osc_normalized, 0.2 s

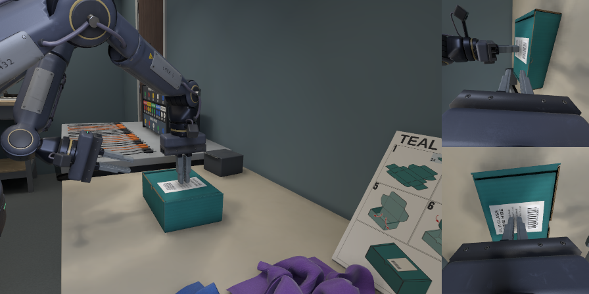R 581 -17 94, 3 0 -100, -100 2 -3, 6. L 442 18 137, 95 -2 -30, -30 6 -95, 18. Base. Camera 321 -686 350, 47 85 -23, 88 -47 4

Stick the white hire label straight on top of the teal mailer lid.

[-0.027, -0.001, -0.034, -0.004, -0.016, 0.000, 0.53, 0.028, 0.150, 0.067, 0.046, 0.089, -0.024, 0.27, 0.000, 0.000, 0.000]
